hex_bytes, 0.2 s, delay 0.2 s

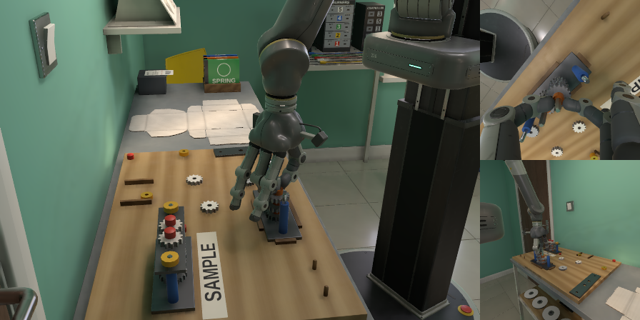R 78 461 830, 0 100 0, -68 0 -74, 13, tips 0 -21 158, 30 103 173, 0 15 160, -30 95 177. Base. Camera 555, 0 43 90, 100 0 0

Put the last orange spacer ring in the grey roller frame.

8018017F1800800800E1D8007CC806800800800800834809800800800800800800
